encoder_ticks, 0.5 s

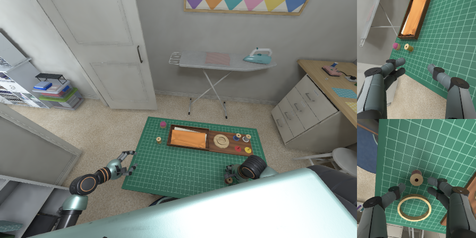R joints -47 42 129 28 -76 25, 192 -334 861, 0 0 -100, 100 0 0, 45, tips 0 -32 145, 12 31 146, -12 30 146. L joints -29 25 121 58 -52 -13, 382 178 935, 50 -59 -64, -79 0 -62, 46, tips 0 32 146, 12 -31 147, -12 -31 147. Torso joints 828. Base. Head -12 53. Camera 123 -15 1587, 59 -12 -80, -21 -98 0
1514,2523,3518,2364,1185,2338,45,0,-32,145,12,31,146,-12,30,146,1718,2331,3425,2705,1459,1897,46,0,32,146,12,-31,147,-12,-31,147,828,0,0,2048,1912,2650

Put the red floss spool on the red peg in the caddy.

1523,2507,3508,2359,1182,2323,45,0,-32,145,12,31,146,-12,31,146,1718,2331,3425,2705,1459,1897,46,0,33,146,12,-31,147,-12,-31,147,828,0,0,2048,1914,2651
